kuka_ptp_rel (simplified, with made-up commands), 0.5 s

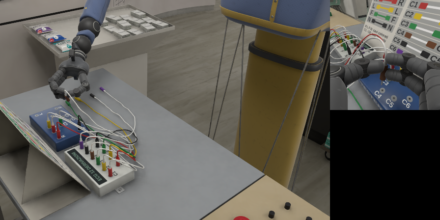R joints 23 74 -63 104 10 9 152, 740 -406 145, 75 58 -33, 61 -79 -1, 1, tips 0 -13 158, 15 10 160, -15 11 160. Torso joints 928. Base. Camera 1382 607 836, -64 -55 -54, -67 75 3

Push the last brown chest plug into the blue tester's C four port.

PTP_REL {A1 -6.75, A2 -8.81, A3 1.26, A4 -9.40, A5 17.17, A6 9.21, A7 -1.33}
GRIP(0.0)
SET_thumb({thumb_x 0.0, thumb_y 3.1, thumb_z -2.0})
SET_index({index_x 0.0, index_y -2.1, index_z -1.9})
SET_middle({middle_x 0.0, middle_y -2.3, middle_z -2.0})
